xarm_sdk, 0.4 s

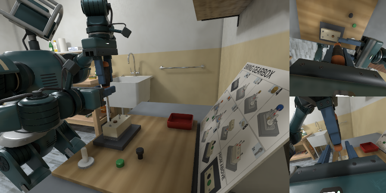R 418 -151 1063, 17 99 -1, 99 -17 -1, 46. L 422 -144 1094, 1 0 -100, -18 -98 0, 29. Base. Camera 641 -580 1159, -20 94 -26, 98 20 -6
right.set_servo_cartesian([417.5, -151.0, 1062.7, -135.5, -89.5, 35.6])
right.set_gripper_position(358)
left.set_servo_cartesian([421.9, -143.8, 1094.0, -179.9, -0.7, -10.1])
left.set_gripper_position(223)
base.move(0.0, 0.0, 0.0)

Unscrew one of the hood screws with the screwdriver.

right.set_servo_cartesian([410.9, -212.9, 1059.1, -132.8, -89.5, 32.9])
left.set_servo_cartesian([421.1, -145.2, 1093.1, -179.9, -0.7, -13.1])
left.set_gripper_position(6)
base.move(0.0, -0.1, 0.0)
